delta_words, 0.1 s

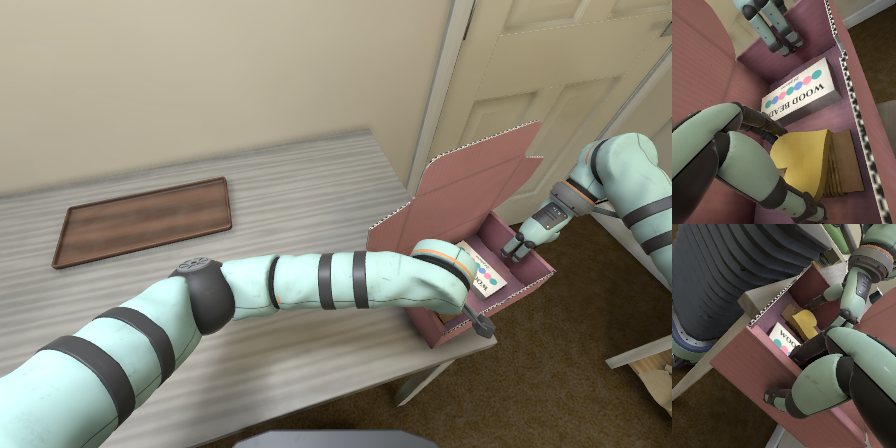R 334 488 304, 0 100 0, -90 0 -43, 5, tips 12 31 104, 17 48 105, 3 49 104. L 182 506 249, 0 100 0, -55 0 -84, 73, tips 13 4 104, 18 -81 106, 4 -82 105. Base. Head 0 43. Camera 1332, 0 79 61, 100 0 0

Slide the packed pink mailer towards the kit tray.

R right 0 close 4t501514494i499490496m500497499 L right 0 open 5t500503500i500497500m500497500 B500500500
